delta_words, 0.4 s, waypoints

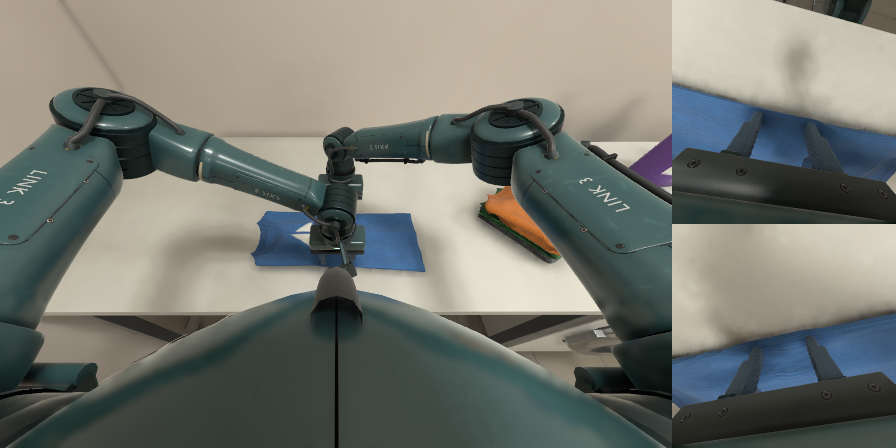R 11 484 414, 0 100 -10, 100 -1 -2, 56. L 3 483 269, 0 100 8, -100 0 1, 56. Base. Head 0 52. Camera 1306, 0 79 62, 100 0 0

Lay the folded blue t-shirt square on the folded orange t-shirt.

R down 7 tipaway 0 close 3 L down 8 close 1 B500500500 E500500
